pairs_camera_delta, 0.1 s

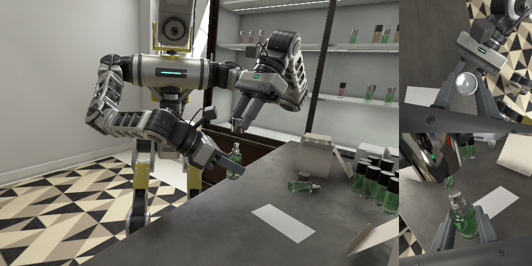R 90 81 581, 84 46 29, 17 28 -95, 31. L 92 -25 552, -50 86 -2, -49 -26 83, 31. Camera 1088, 6 -96 -27

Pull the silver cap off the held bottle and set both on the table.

R: position x=+0 y=+0 z=+0 grip=-31 | L: position x=+0 y=+0 z=+0 grip=-30
